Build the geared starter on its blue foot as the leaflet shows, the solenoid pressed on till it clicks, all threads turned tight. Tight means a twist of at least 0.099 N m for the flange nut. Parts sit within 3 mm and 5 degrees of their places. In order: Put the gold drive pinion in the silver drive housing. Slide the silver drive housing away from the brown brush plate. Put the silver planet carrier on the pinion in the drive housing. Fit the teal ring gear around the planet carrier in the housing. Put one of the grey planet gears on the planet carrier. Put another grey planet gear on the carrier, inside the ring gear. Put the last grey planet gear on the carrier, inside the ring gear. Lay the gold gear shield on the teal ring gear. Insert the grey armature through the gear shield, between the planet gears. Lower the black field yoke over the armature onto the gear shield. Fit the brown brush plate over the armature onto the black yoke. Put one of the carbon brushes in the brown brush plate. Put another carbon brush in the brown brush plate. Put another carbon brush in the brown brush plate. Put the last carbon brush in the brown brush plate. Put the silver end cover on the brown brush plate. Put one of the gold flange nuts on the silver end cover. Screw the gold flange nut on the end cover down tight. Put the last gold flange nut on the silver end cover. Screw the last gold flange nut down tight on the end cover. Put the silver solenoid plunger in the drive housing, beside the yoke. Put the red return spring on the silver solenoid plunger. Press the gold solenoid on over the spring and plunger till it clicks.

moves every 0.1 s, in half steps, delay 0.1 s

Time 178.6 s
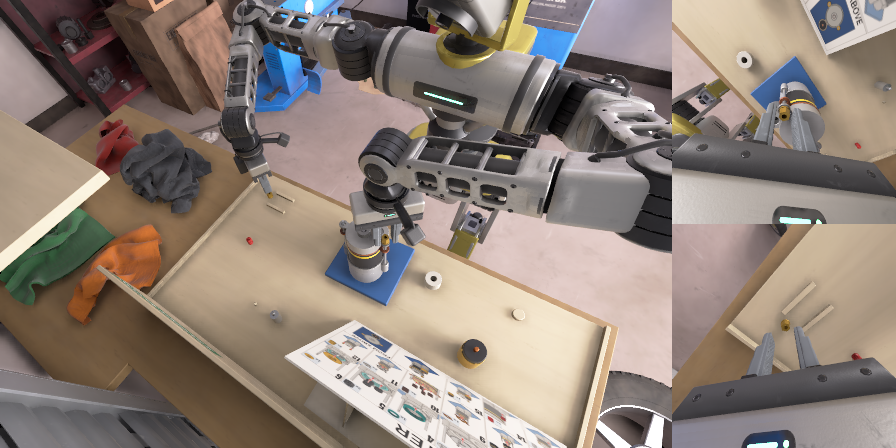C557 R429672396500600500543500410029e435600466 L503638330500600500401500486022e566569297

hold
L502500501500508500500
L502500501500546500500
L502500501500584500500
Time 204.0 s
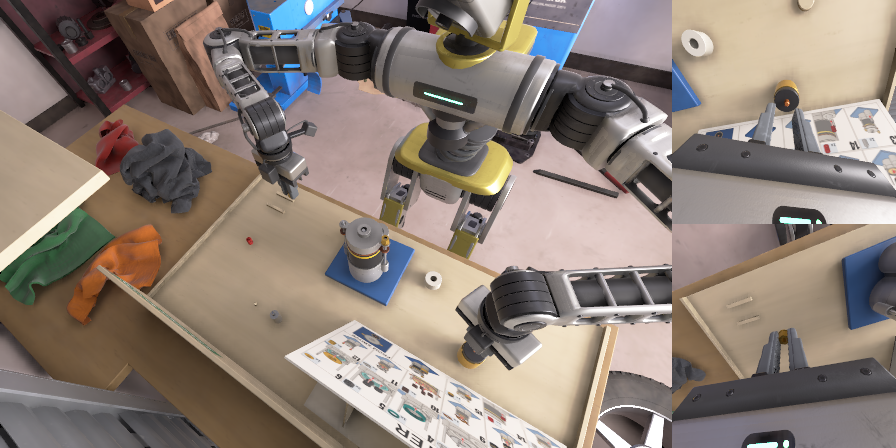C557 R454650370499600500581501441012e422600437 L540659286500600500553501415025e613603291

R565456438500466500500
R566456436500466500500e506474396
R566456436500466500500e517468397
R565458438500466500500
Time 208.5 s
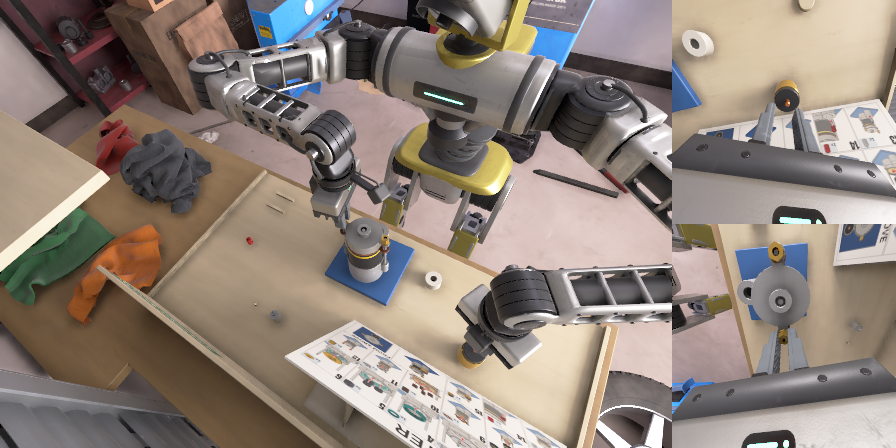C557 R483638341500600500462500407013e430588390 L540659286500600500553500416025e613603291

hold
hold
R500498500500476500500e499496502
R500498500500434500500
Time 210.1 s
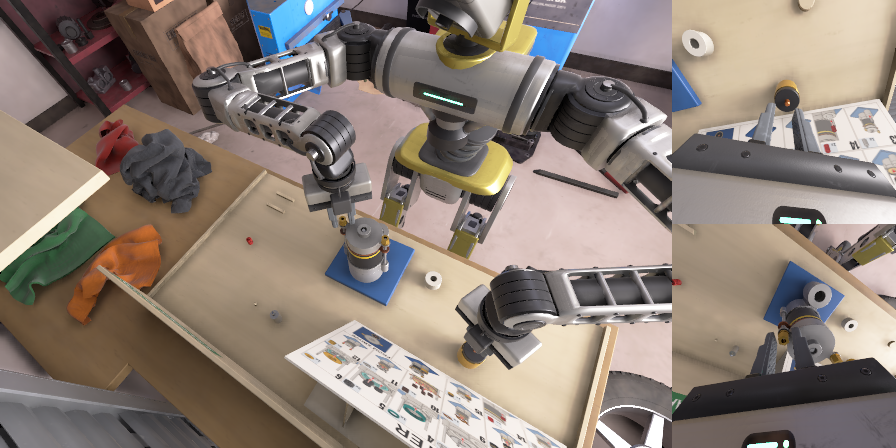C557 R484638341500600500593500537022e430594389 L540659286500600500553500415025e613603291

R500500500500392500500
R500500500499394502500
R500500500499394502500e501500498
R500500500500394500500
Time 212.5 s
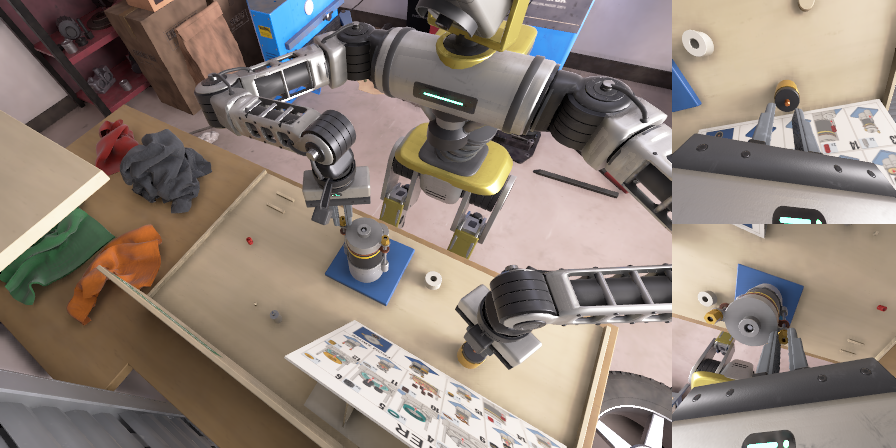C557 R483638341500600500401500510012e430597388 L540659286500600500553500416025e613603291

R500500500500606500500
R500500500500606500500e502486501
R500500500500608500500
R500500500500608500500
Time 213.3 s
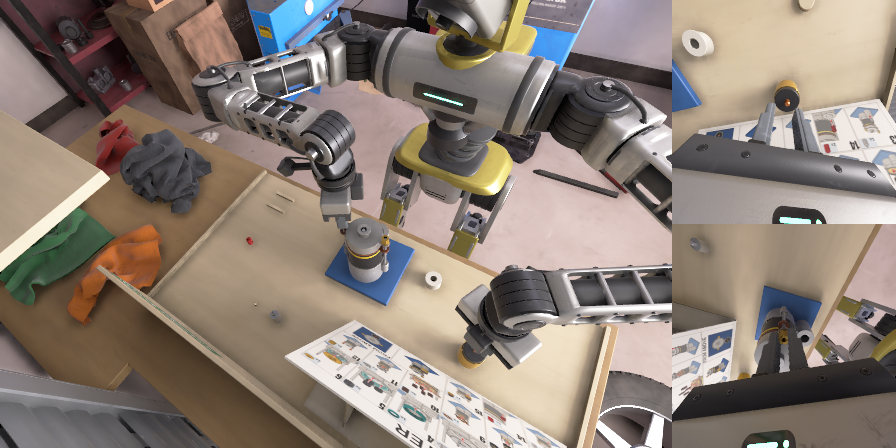C557 R483638341500600500524500597012e430593389 L540659286500600500553500416025e613603291

R500500500500608500500
R500500500500608500500
R500500500500606500500e501484503
R500500500500606500500
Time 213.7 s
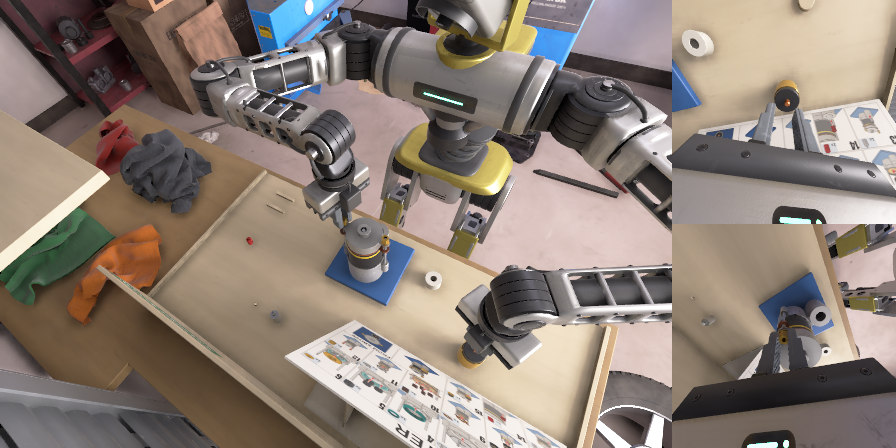C557 R483638341500600500581500558012e430591389 L540659286500600500553500416025e613603291

R500500500500608500500
R500500500500608500500
R500500500500608500500e504484500
R500500500500606500500
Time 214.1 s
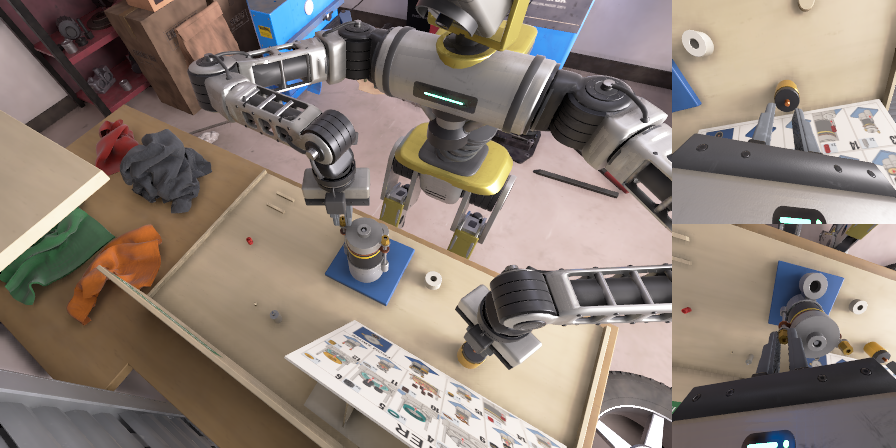C557 R483638341500600500598500481012e430589390 L540659286500600500553500416025e613603291

R500500500500606500500
R500500500500608500500
R500500500500608500500e504482500
R500500500500608500500
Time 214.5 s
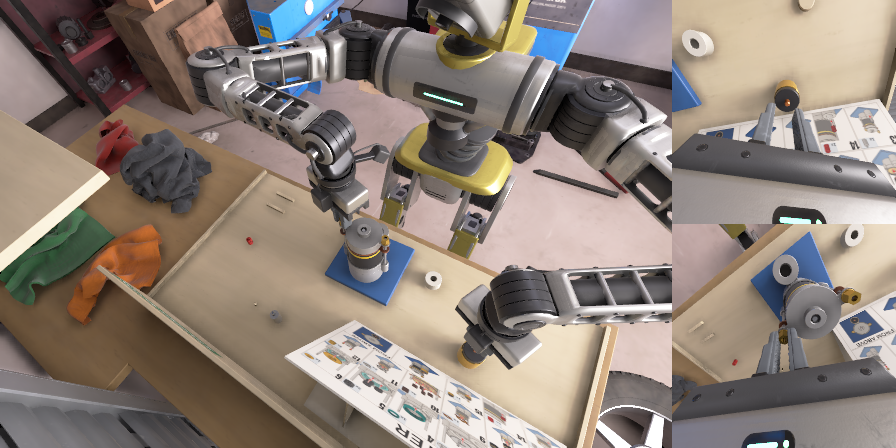C557 R483638341500600500546500411012e431585390 L540659286500600500553500415025e613603291

R500500500500606500500
R500500500500606500500
R500500500500600500500
R500500500500564500500e503484504
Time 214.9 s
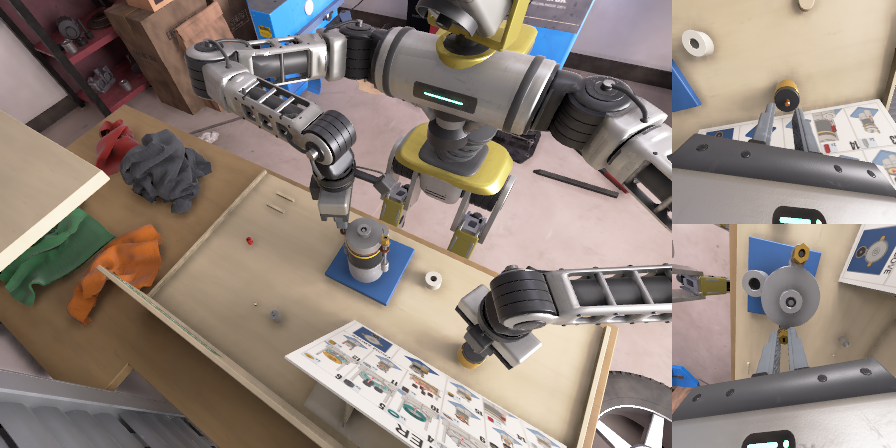C557 R484638341500600500478500403012e431583391 L540659286500600500553500416025e613603291

hold
hold
hold
R500500500500500500510
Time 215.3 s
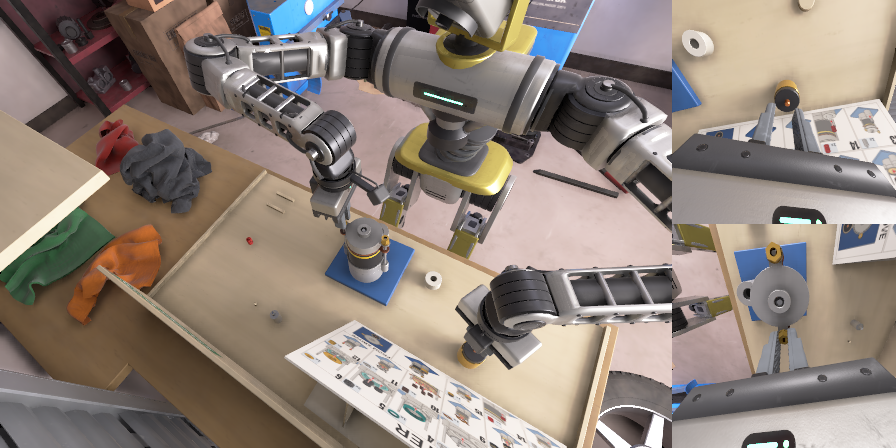C557 R484638341500600500460500408012e431581391 L540659286500600500553500416025e613603291

hold
hold
hold
R500500500500476500500
R500500500500432500500
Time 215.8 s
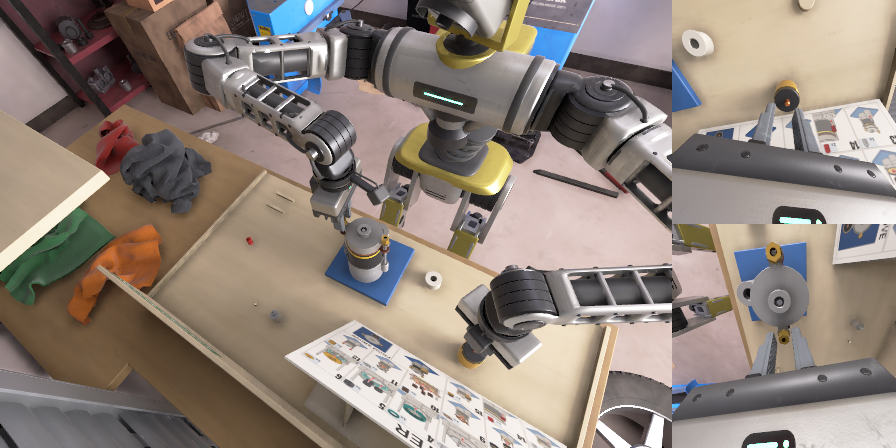C557 R484638341500600500462500408022e431581391 L540659286500600500553500415025e613603291

R500500500500404500500
R500500500500396500500
R500500500500394500500
R500500500500392500500
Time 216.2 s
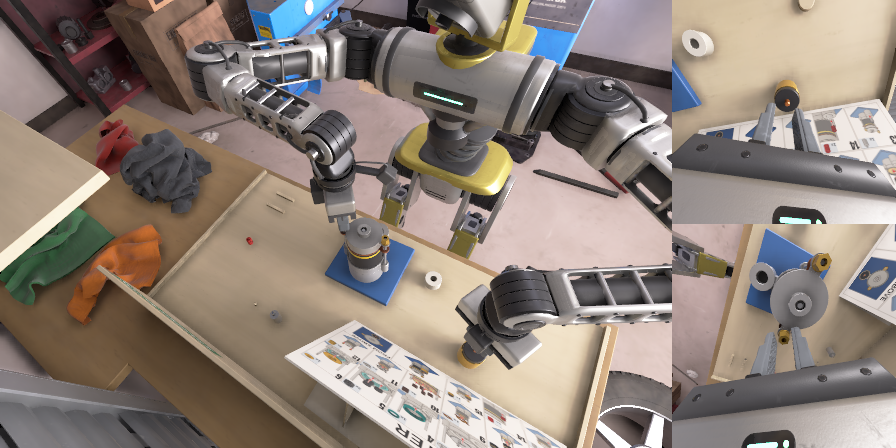C557 R484638341500600500531500405022e431585390 L540659286500600500553500416025e613603291

R500500500500392500500e498510499
R500500500500394500500
R500500500500394500500
R500500500502394501500
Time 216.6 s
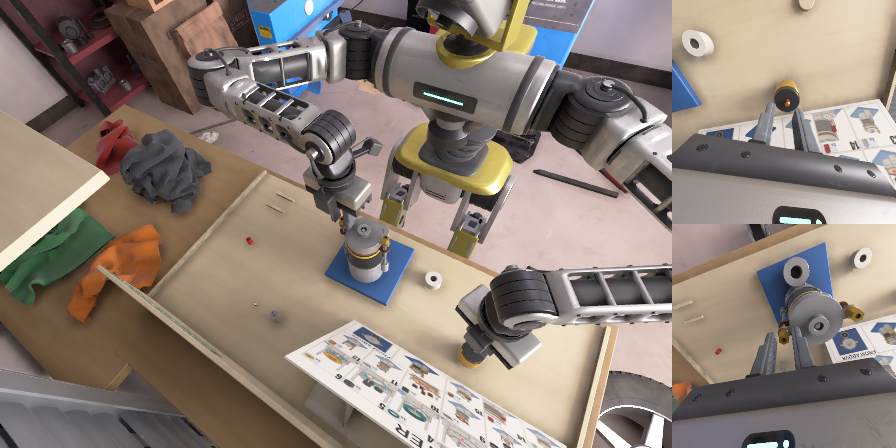C557 R484638341500600500590500457022e430588390 L540659286500600500553500416025e613603291

R500500500502394501500e499506497
R500500500500392500500
R500500500500392500500
R500500500500394500500
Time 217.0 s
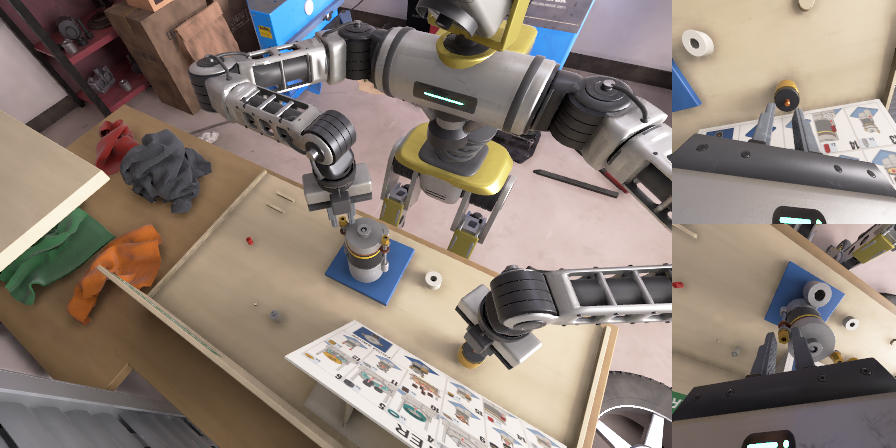C557 R483638341500600500594500535022e430590389 L540659286500600500553500416025e613603291

R500500500500394500500
R500500500500394500500e501504498
R500500500500392500500
R500500500500392500500
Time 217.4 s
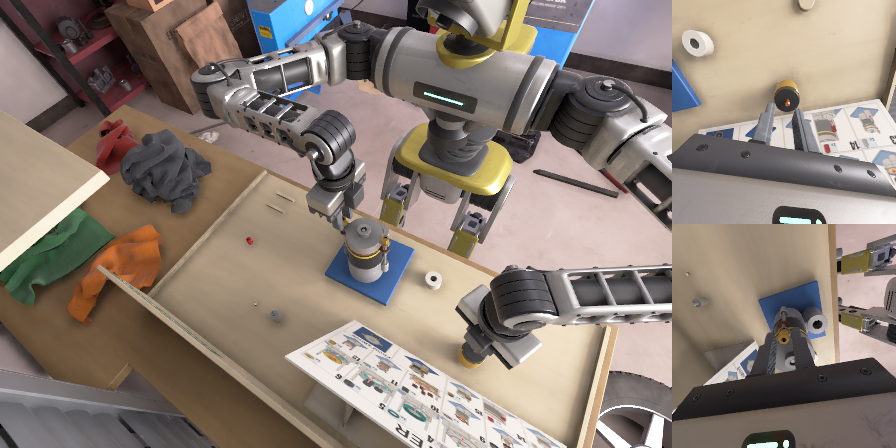C557 R483638341500600500540500592022e430592389 L540659286500600500553500416025e613603291

R500502500500394500500
R500500500500394500500
R500500500500394500500e501504498
R500500500500394500500
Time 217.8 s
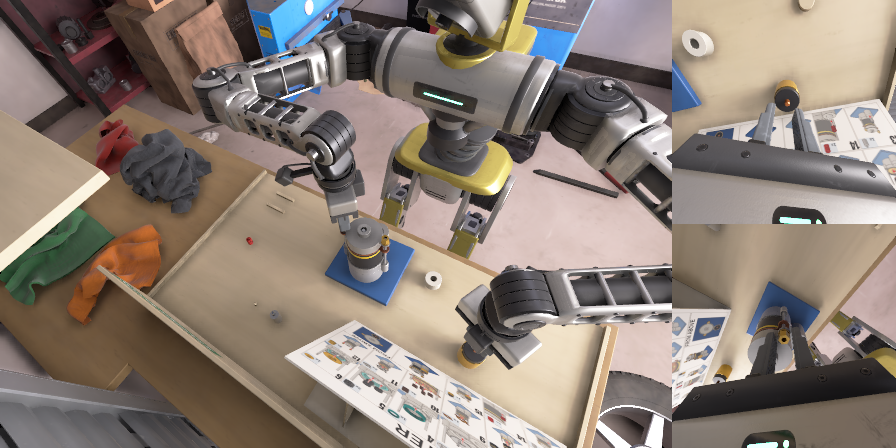C557 R483638341500600500461500592022e430595388 L540659286500600500553500416025e613603291

R500500500500392500500
R500500500500392500500
R500500500500394500500
R500500500500394500500e501504498
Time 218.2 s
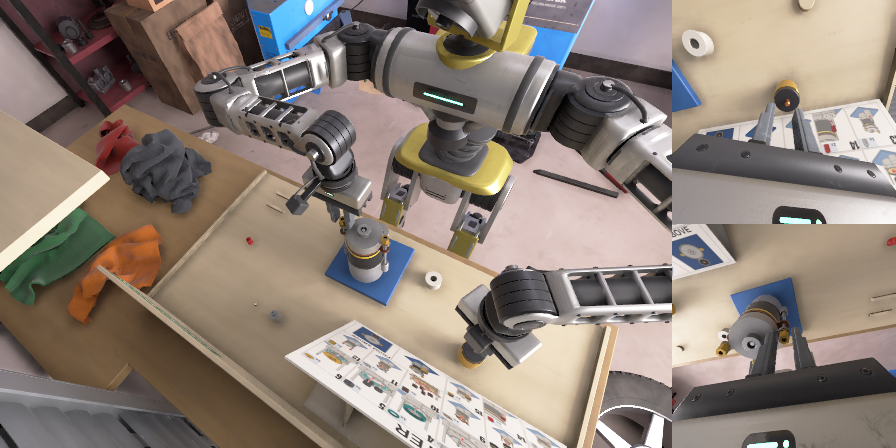C557 R483638341500600500407500536022e430597388 L540659286500600500553500416025e613603291

R500500500500418500500
R500500500500460500500
hold
hold
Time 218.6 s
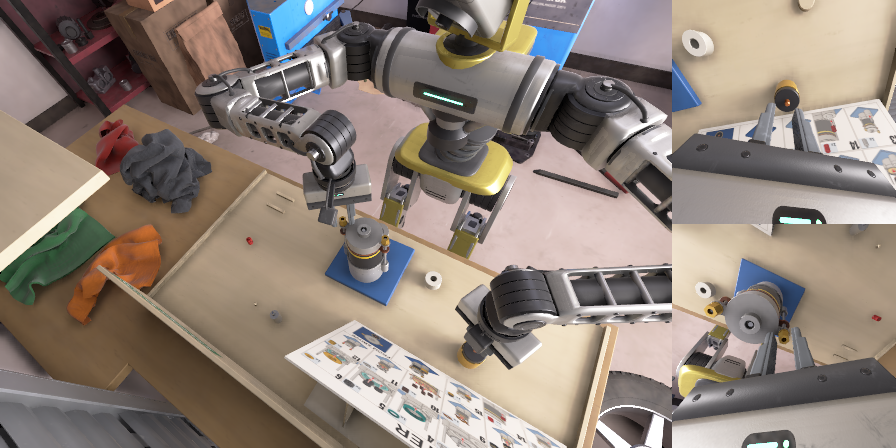C557 R483638341500600500401500489022e430597388 L540659286500600500553500416025e613603291

R500500500500500500478
hold
hold
hold
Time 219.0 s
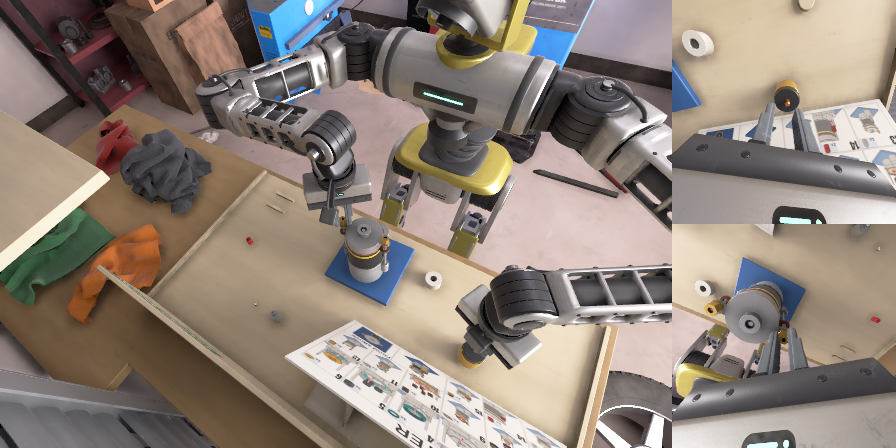C557 R483638341500600500401500488012e430597388 L540659286500600500553500416025e613603291

R500500500500508500500
R500500500500546500500
R500500500500586500500
R500500500500604500500e497486505
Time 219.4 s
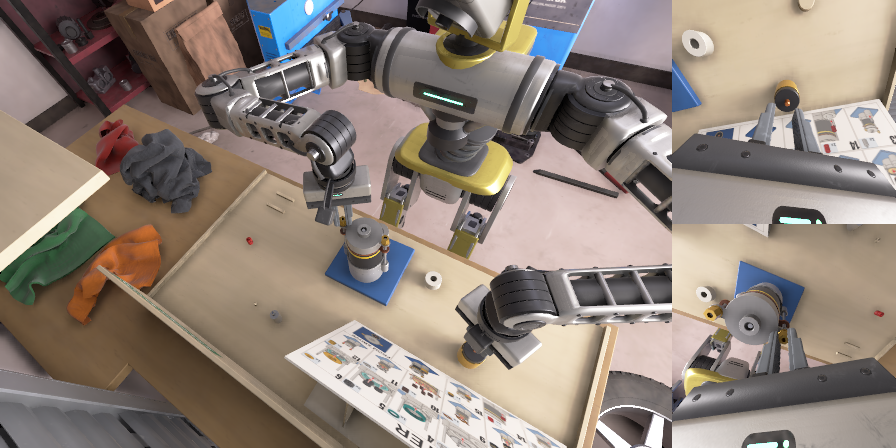C557 R483638341500600500400500503012e430597388 L540659286500600500553500416025e613603291

R500500500500606500500
R500500500500606500500
R500500500500606500500
R500500500500608500500
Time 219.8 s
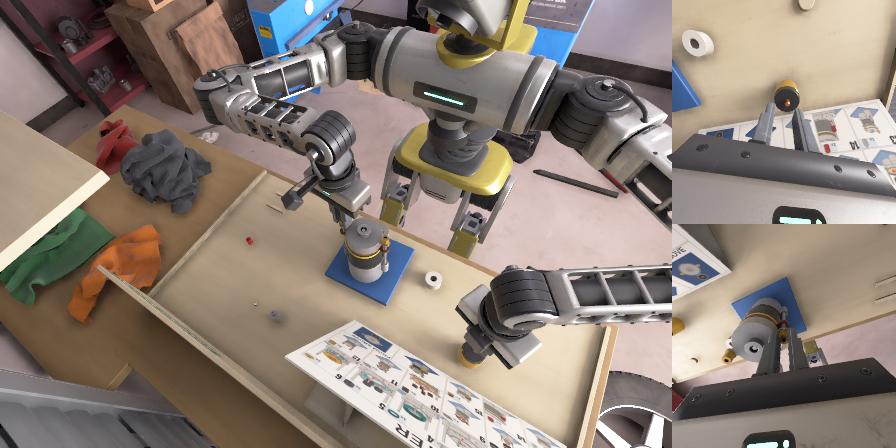C557 R483638341500600500440500580012e430595388 L540659286500600500553500416025e613603291

R500500500500608500500
R500500500500608500500e501484503
R500500500500606500500
R500500500500606500500
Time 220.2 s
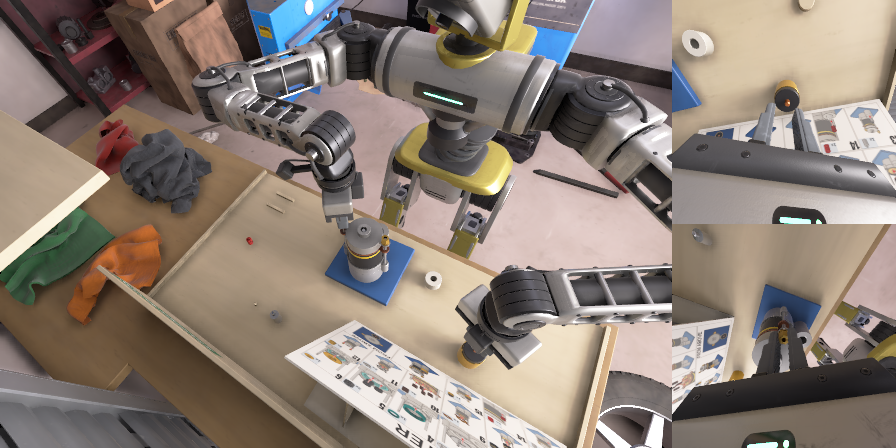C557 R483638341500600500516500599012e430592389 L540659286500600500553500416025e613603291

R500500500500608500500
R500500500500608500500
R500500500500606500500e501486503
R500500500500606500500
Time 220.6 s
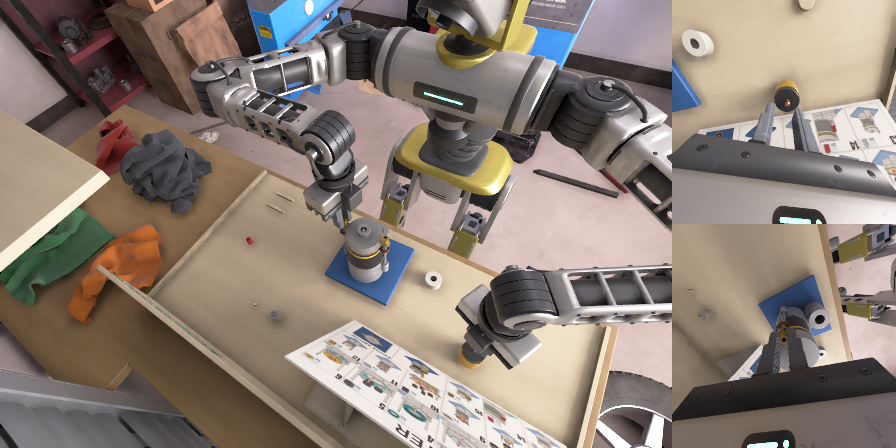C557 R483638341500600500576500565012e430591389 L540659286500600500553500416025e613603291

R500500500500608500500
R500500500500608500500
R500500500502608501500e502484501
R500500500502606501500
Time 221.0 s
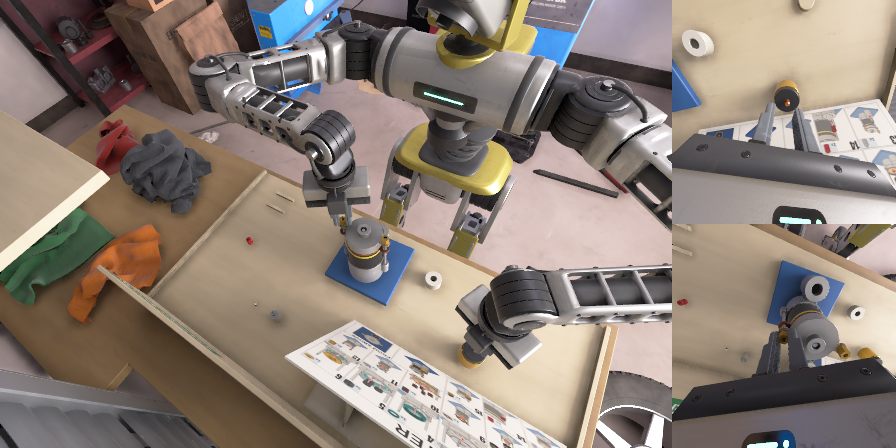C557 R483638341500600500599500489012e430589390 L540659286500600500553500416025e613603291

R500500500500606500500
R500500500500608500500
R500500500500608500500e503482504
R500500500500606500500
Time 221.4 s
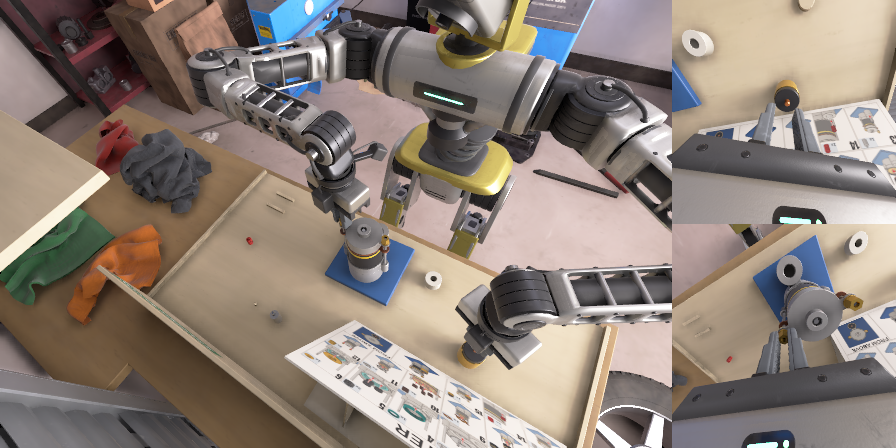C557 R484638341500600500553500415012e431585390 L540659286500600500553500416025e613603291

R500500500500606500500
R500500500500608500500
R500500500500600500500
R500500500500562500500
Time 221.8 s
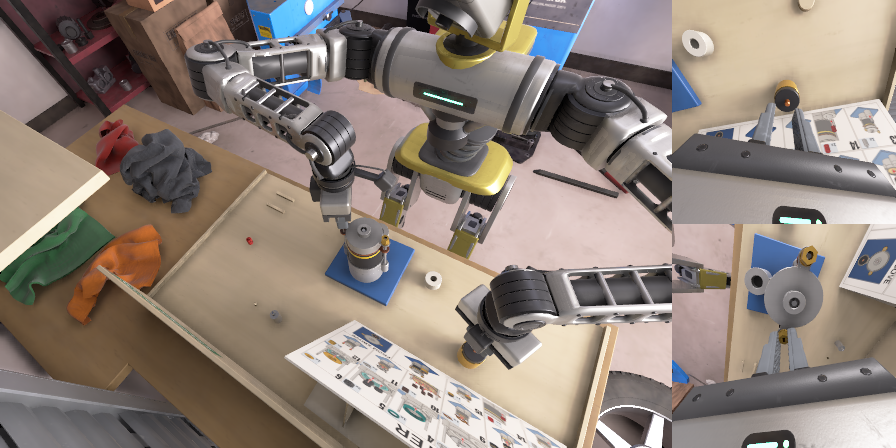C557 R484638341500600500485500401012e431583391 L540659286500600500553500416025e613603291

R500500500500522500500
hold
hold
R500500500500500500510
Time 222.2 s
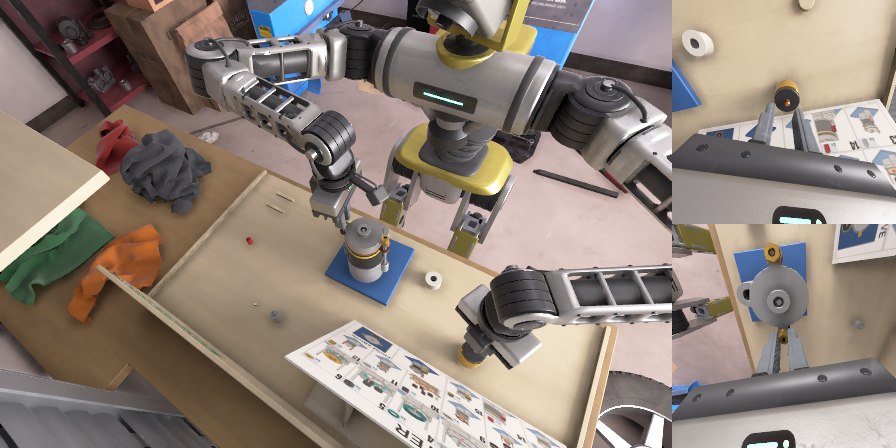C557 R484638341500600500458500409012e431582391 L540659286500600500553500416025e613603291

hold
hold
hold
R500500500500476500500
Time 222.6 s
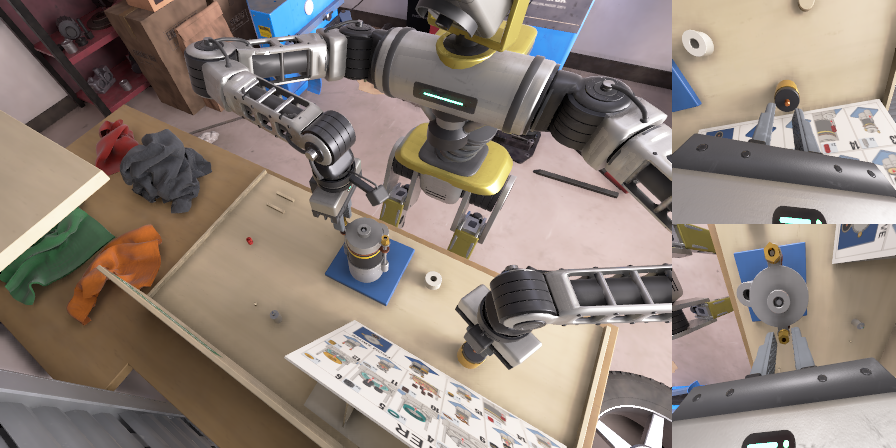C557 R484638341500600500458500409022e431582391 L540659286500600500553500416025e613603291

R500500500500434500500e501502498
R500500500500404500500
R500500500500394500500
R500500500500392500500
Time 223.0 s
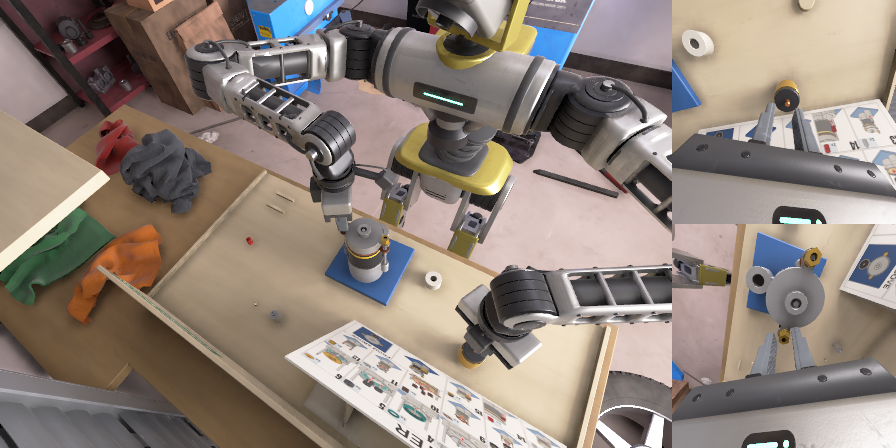C557 R484638341500600500510500400022e431583391 L540659286500600500553500416025e613603291

R500500500500394500500
R500500500500394500500e499508497
R500500500500392500500
R500500500500392500500
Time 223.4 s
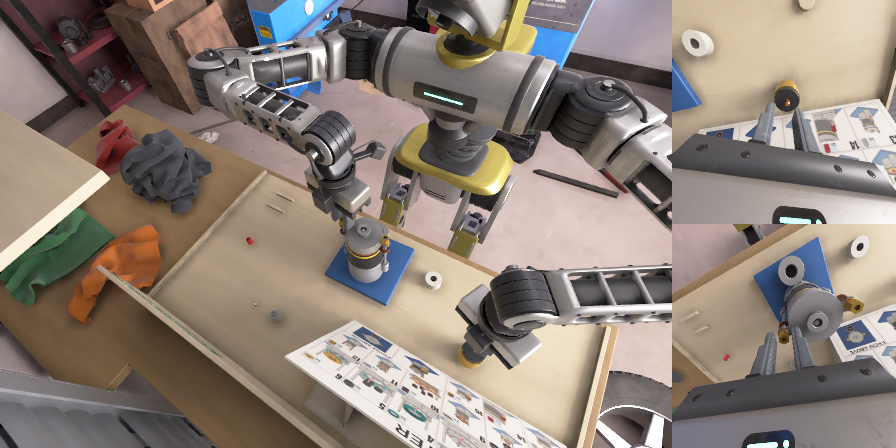C557 R484638341500600500585500447022e430587390 L540659286500600500553500416025e613603291

R500502500500394500500
R500500500500394500500
R500500500500394500500e502506497
R500500500500394500500
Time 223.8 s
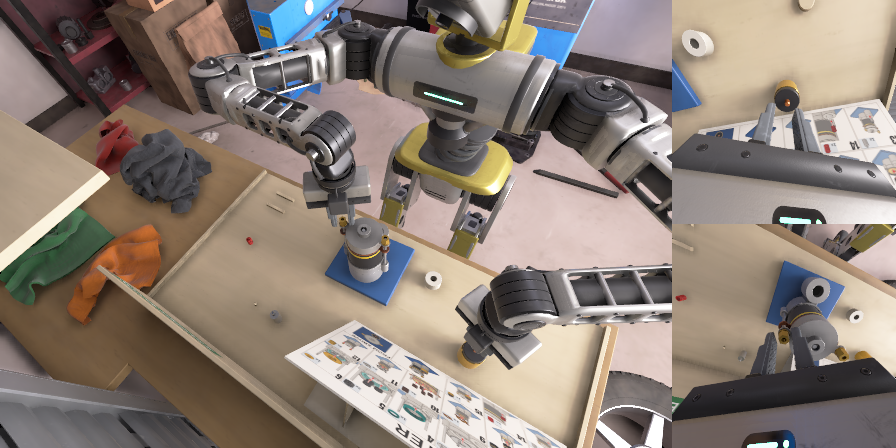C557 R484638341500600500597500524022e430590390 L540659286500600500553500416025e613603291

R500500500500394500500
R500500500500392500500
R500500500500392500500e502506497
R500500500500394500500
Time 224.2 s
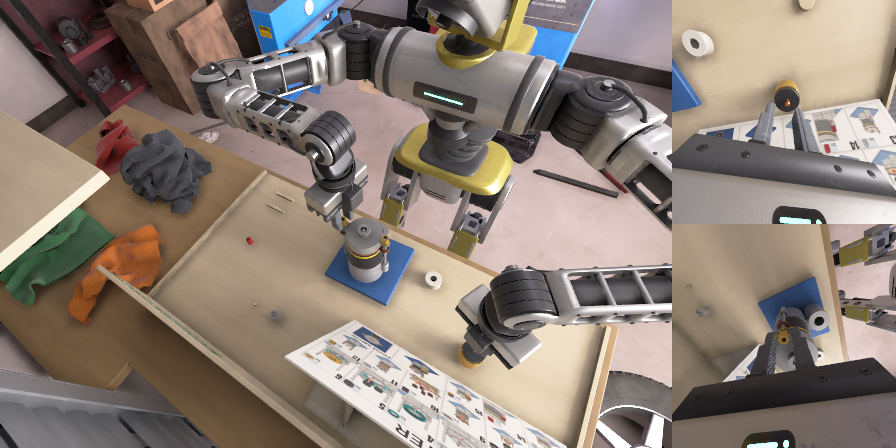C557 R484638341500600500550500587022e430592389 L540659286500600500553500415025e613603291

R500500500500394500500
R500500500500394500500
R500500500500394500500
R500500500500392500500e501502498
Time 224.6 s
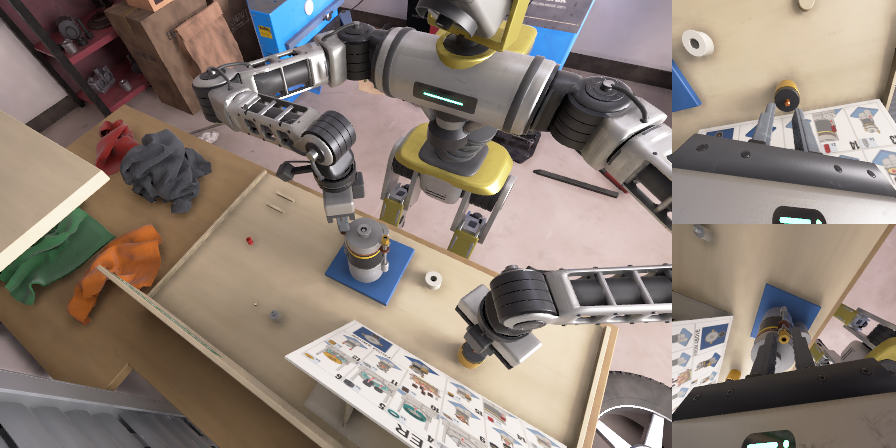C557 R484638341500600500473500596022e430595388 L540659286500600500553500416025e613603291

R500500500500392500500
R500500500500394500500
R500500500500394500500
R500500500498394499500
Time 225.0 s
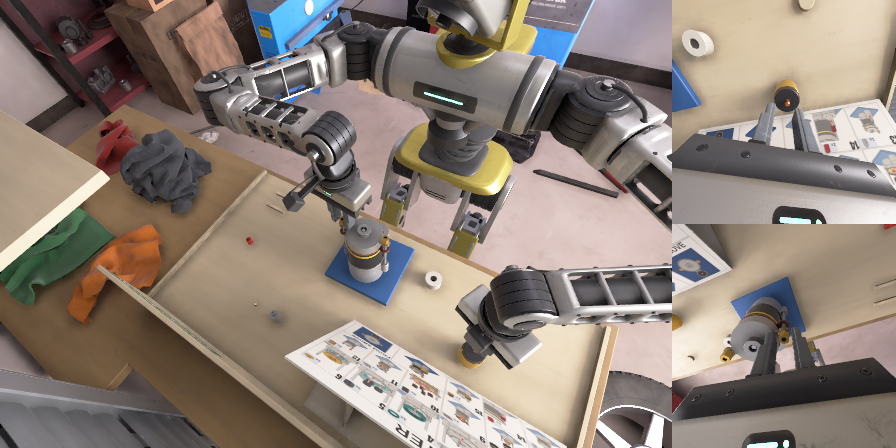C557 R484638341500600500412500547022e430596388 L540659286500600500553500416025e613603291

R500500500500394500500e501506498
R500500500500416500500
R500500500500460500500
R500500500500490500500
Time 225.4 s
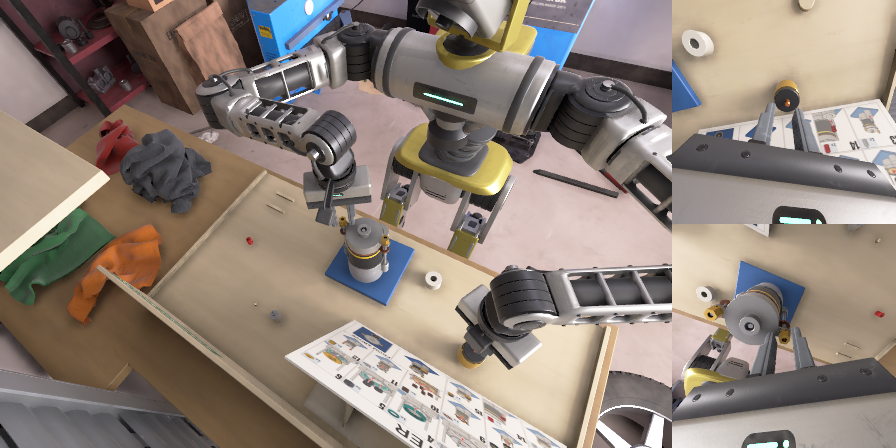C557 R484638341500600500400500491022e430597388 L540659286500600500553500416025e613603291

hold
hold
R500500500500500500478
hold
hold
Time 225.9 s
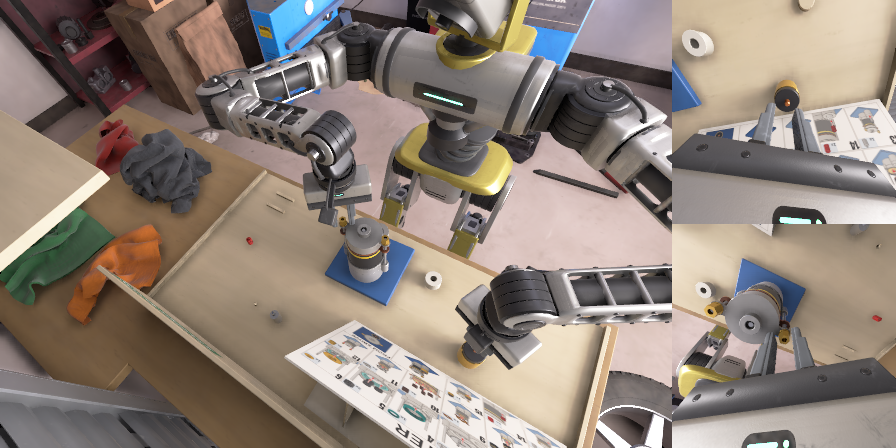C557 R483638341500600500400500490012e430597388 L540659286500600500553500416025e613603291

hold
R500500500500508500500
R500500500500546500500
R500500500500586500500
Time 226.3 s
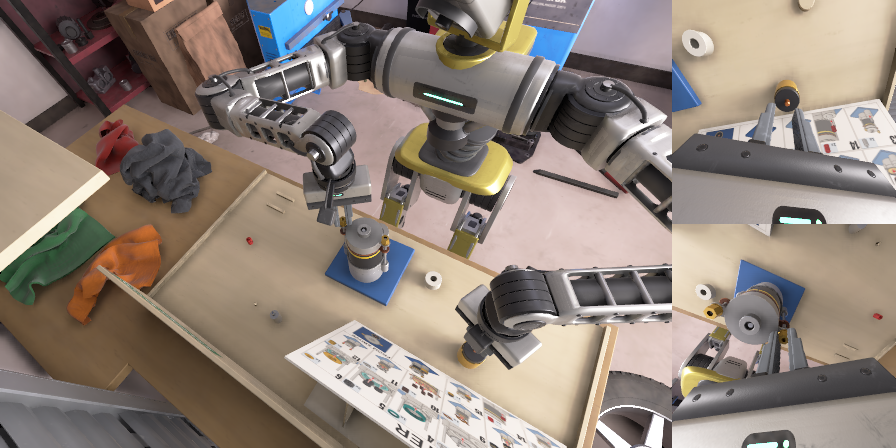C557 R483638341500600500400500497012e430597388 L540659286500600500553500416025e613603291

R500500500500602500500e498490503
R500500500500606500500
R500500500500606500500
R502500501500606500500e498490503
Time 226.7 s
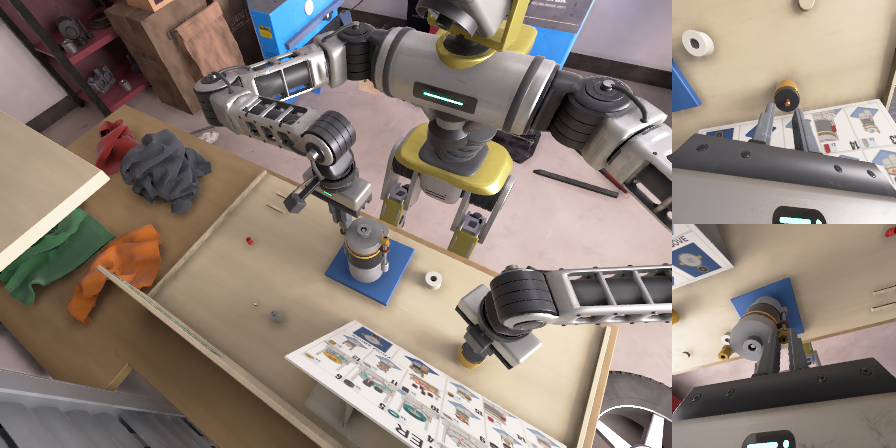C557 R483638341500600500426500567012e430596388 L540659286500600500553500416025e613603291

R502500501500608500500
R502500501500608500500
R500500500500606500500
R500500500500606500500e501486503
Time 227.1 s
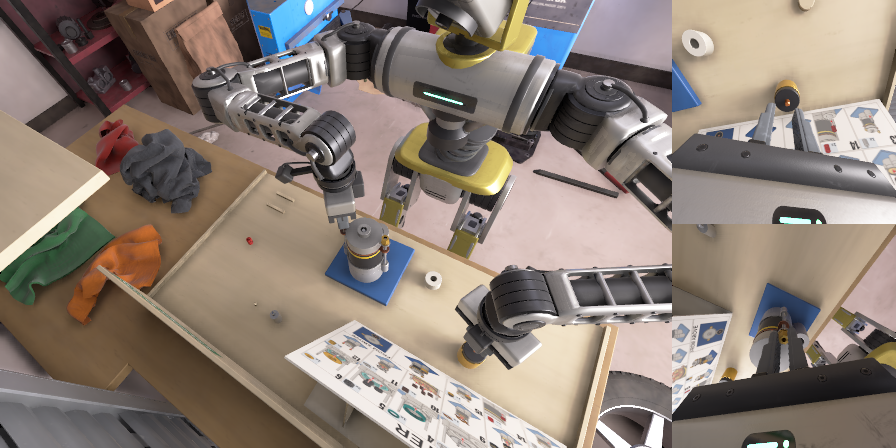C557 R483638341500600500497500600012e430594389 L540659286500600500553500416025e613603291

R500500500500608500500
R500500500500608500500
R501500498500606500500
R501500498500606500500e502484501
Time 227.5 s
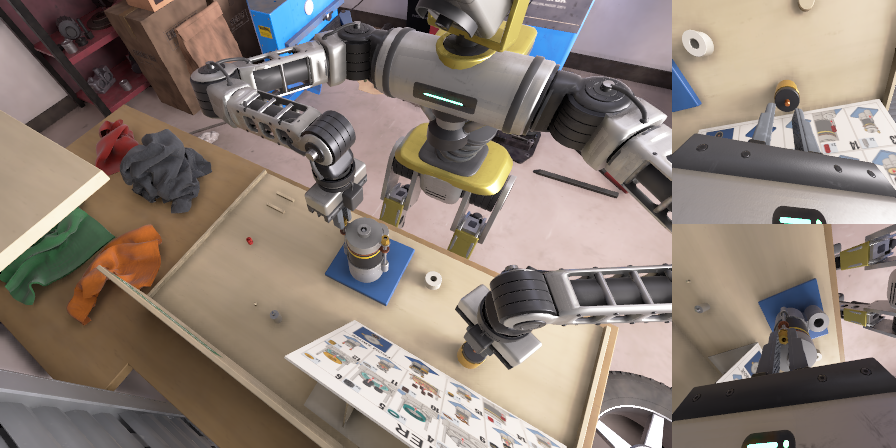C557 R483638341500600500577500564012e430591389 L540659286500600500553500415025e613603291

R501500498500606500500
R500500500500606500500
R500500500500608500500
R500500500500608500500
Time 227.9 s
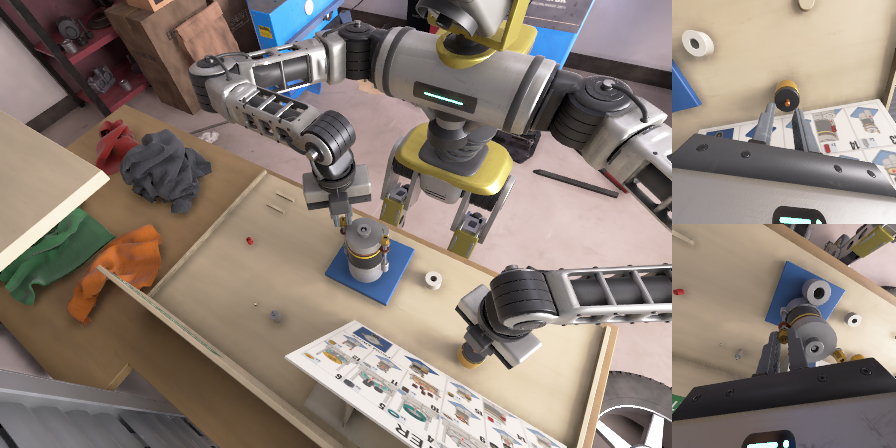C557 R483638341500600500600500499012e430589390 L540659286500600500553500416025e613603291

R501500498500606500500e501484503
R501500498500606500500
R500500500500606500500
R500500500500608500500
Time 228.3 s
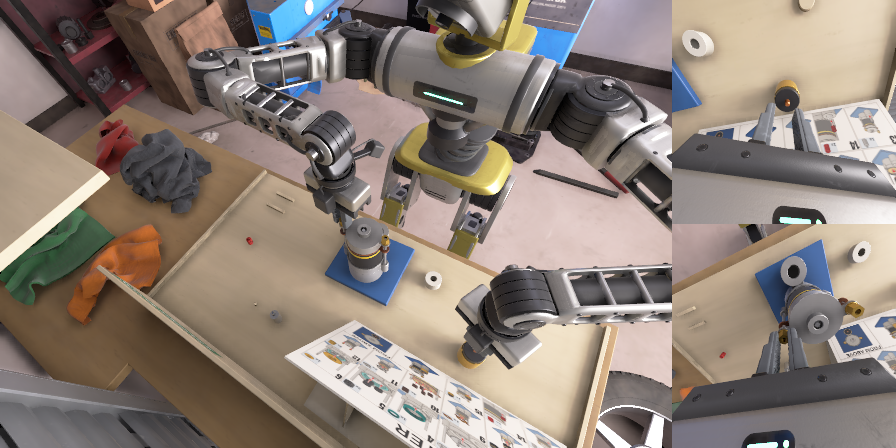C557 R484638341500600500561500421012e430586390 L540659286500600500553500416025e613603291

R500500500500608500500e503484502
R500500500500606500500
R500500500500606500500
R500500500500600500500
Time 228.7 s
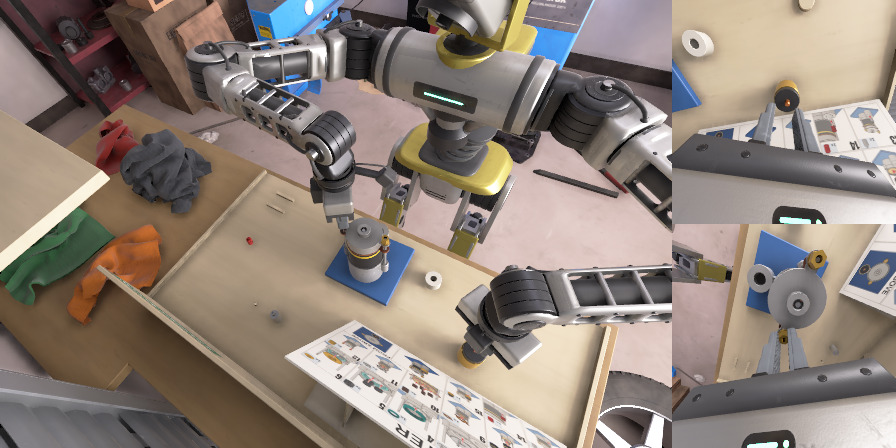C557 R484638341500600500495500400012e431584391 L540659286500600500553500416025e613603291

R500500500500562500500
R500500500500522500500
hold
hold
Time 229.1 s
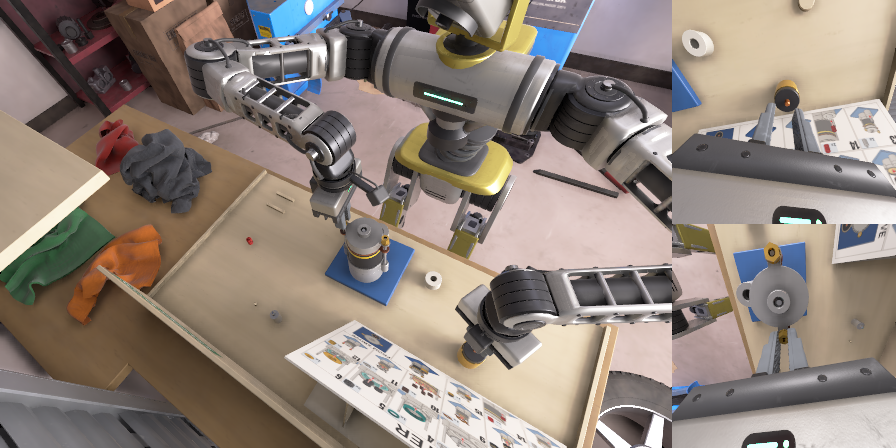C557 R484638341500600500458500409012e431582391 L540659286500600500553500416025e613603291

R500500500500500500510
hold
hold
hold
R500500500500492500500
